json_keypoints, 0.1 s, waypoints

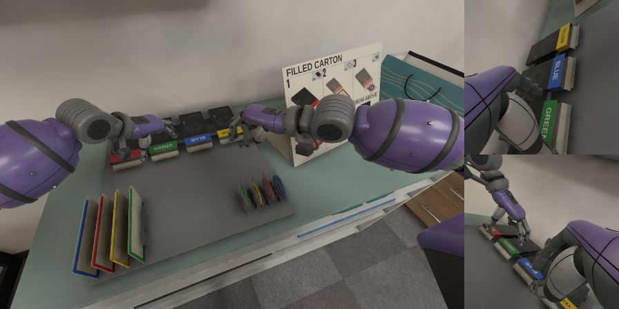R 488 -154 146, 27 38 -88, 76 49 44, 14, tips 15 32 124, 24 61 125, 6 61 125, -10 41 65. L 605 60 79, 21 5 -98, -57 82 -8, 96, tips 15 10 124, 24 -104 125, 6 -105 125, -10 -40 66. Base. Head -19 49. Camera 166 -25 489, 62 -21 -76, -32 -95 0
{"right": {"points": [456.0, -200.0, 252.1, 475.1, -162.0, 138.6, 500.6, -145.7, 153.4], "thumb": [15.1, 32.1, 124.1], "index": [23.7, 60.8, 124.9], "middle": [6.0, 60.8, 125.4], "ring": [-10.1, 40.7, 65.5]}, "left": {"points": [579.8, 54.5, 196.2, 571.9, 107.5, 74.2, 638.1, 12.7, 83.8], "thumb": [15.3, 10.3, 123.6], "index": [24.0, -104.3, 124.8], "middle": [5.9, -104.8, 124.9], "ring": [-10.0, -40.3, 66.0]}, "base": [0.0, 0.0, 0.000], "head": [-0.330, 0.862]}

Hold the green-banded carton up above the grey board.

{"right": {"points": [464.3, -178.4, 278.7, 483.8, -146.1, 163.6, 504.9, -123.8, 178.4], "thumb": [15.1, 32.1, 124.3], "index": [23.7, 61.5, 124.9], "middle": [6.0, 61.0, 125.6], "ring": [-10.1, 39.8, 66.4]}, "left": {"points": [590.3, 54.1, 201.9, 595.2, 111.7, 81.8, 638.8, 4.4, 88.2], "thumb": [15.2, 9.7, 123.2], "index": [24.1, -103.5, 125.1], "middle": [5.9, -105.0, 125.3], "ring": [-9.9, -40.3, 66.7]}, "base": [0.6, 0.4, -0.001], "head": [-0.330, 0.852]}
